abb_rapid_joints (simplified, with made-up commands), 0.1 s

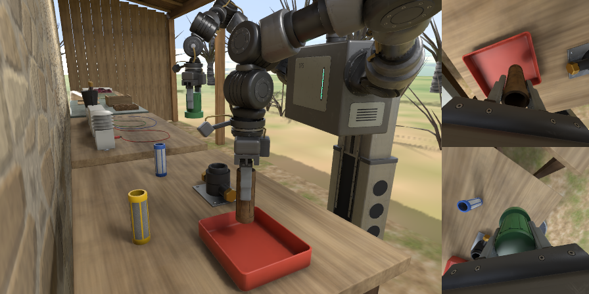R joints 134 22 -128 110 -59 32 -154, 497 -202 236, 0 0 -100, -55 -84 0, 54. L joints 121 47 -127 114 -69 13 134, 475 356 125, 0 0 -100, -32 -95 0, 40. Torso joints 714. Base. Camera 657 880 373, -23 -94 -27, -97 24 0
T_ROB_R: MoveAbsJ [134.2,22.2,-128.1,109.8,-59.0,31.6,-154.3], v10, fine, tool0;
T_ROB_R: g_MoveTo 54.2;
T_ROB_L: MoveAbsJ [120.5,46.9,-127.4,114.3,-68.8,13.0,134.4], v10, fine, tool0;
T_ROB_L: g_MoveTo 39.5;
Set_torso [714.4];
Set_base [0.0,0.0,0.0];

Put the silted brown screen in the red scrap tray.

T_ROB_R: MoveAbsJ [134.2,22.2,-128.1,109.8,-59.0,31.6,-154.4], v10, fine, tool0;
T_ROB_R: g_MoveTo 44.4;
T_ROB_L: MoveAbsJ [119.5,46.9,-127.4,114.4,-68.3,12.1,134.4], v40, fine, tool0;
T_ROB_L: g_MoveTo 33.5;
